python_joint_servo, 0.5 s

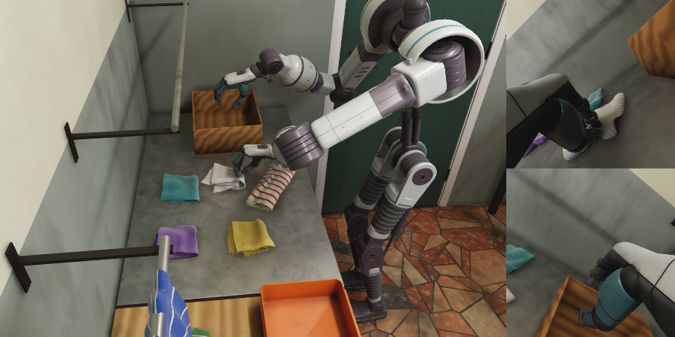R joints 14 32 -6 127 15 -71 24, 622 -283 1027, 34 0 -94, 94 0 34, 44, tips 21 26 153, 30 90 155, 6 91 154. L joints 77 16 -124 105 -8 -96 121, 593 -53 839, 56 8 -83, -83 -1 -56, 0, tips 17 -45 153, 34 -61 154, 5 -65 155. Torso joints 566. Base. Camera 666 1351 1913, -7 -79 -60, -100 10 -1
right.servo_j([0.241, 0.563, -0.109, 2.210, 0.269, -1.246, 0.427])
right.gripper.move(0.044)
right.move_thumb(0.021, 0.026, 0.153)
right.move_index(0.030, 0.090, 0.155)
right.move_middle(0.006, 0.091, 0.154)
left.servo_j([1.345, 0.283, -2.169, 1.837, -0.136, -1.675, 2.110])
left.gripper.move(0.000)
left.move_thumb(0.017, -0.045, 0.153)
left.move_index(0.034, -0.061, 0.154)
left.move_middle(0.005, -0.065, 0.155)
torso.move(0.566)
base.move(0.000, 0.000, 0.000)

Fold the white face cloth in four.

right.servo_j([0.242, 0.562, -0.109, 2.211, 0.268, -1.247, 0.428])
right.move_index(0.030, 0.091, 0.154)
right.move_middle(0.005, 0.091, 0.155)
left.servo_j([1.339, 0.295, -2.159, 1.844, -0.149, -1.662, 2.104])
left.move_thumb(0.024, -0.071, 0.144)
left.move_index(0.029, -0.046, 0.148)
left.move_middle(0.006, -0.055, 0.150)
